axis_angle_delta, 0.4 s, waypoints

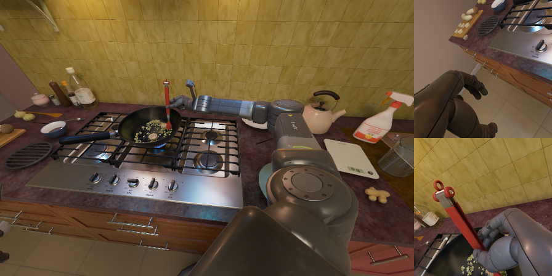R 647 -403 189, 67 64 -37, 67 -74 -5, 6, tips 16 35 124, 23 57 125, 6 56 124, -10 43 56, -22 42 51. L 417 188 197, 0 0 -100, -97 -23 0, 51, tips 15 -14 124, 24 -80 125, 6 -80 125, -10 -41 66, -21 -39 59. Base. Head -46 42. Camera 51 -61 569, 52 -53 -67, -72 -70 0

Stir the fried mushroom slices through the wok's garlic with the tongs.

right position: 3.7 -0.7 0.2; rotation: -0.88 0.10 -0.47 0.2; gripper: 0.0; thumb: 0.1 1.6 -0.6; index: -0.1 -0.9 -0.3; middle: 0.0 -0.5 -0.2; ring: 0.0 0.0 0.0; little: 0.0 0.0 0.0
left position: 2.7 -8.7 -2.2; rotation: 0.01 0.02 1.00 10.8; gripper: 5.4; thumb: 0.0 0.3 0.0; index: 0.0 -0.1 0.0; middle: 0.0 -0.1 0.0; ring: 0.0 0.0 0.1; little: 0.0 0.0 0.0
base: 0.0 0.0 0.0
